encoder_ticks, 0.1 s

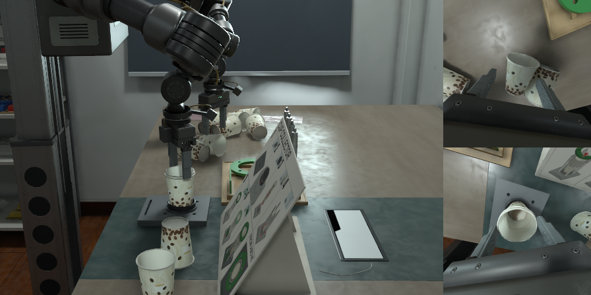R joints 70 42 -111 135 -74 -35 -24, 295 -269 127, 1 0 -100, 41 -91 0, 74. L joints 74 26 -112 110 -66 -24 -47, 395 183 92, 0 0 -100, -63 -78 0, 80. Torso joints 844. Base. Camera 352 -1556 625, 4 94 -33, 100 -4 -1
2849,2531,783,3579,1203,1654,1773,74,2886,2344,770,3302,1292,1777,1513,80,844,0,0,2048

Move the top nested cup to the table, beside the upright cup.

2848,2532,782,3580,1203,1653,1774,71,2886,2344,770,3302,1291,1777,1513,80,844,0,0,2048
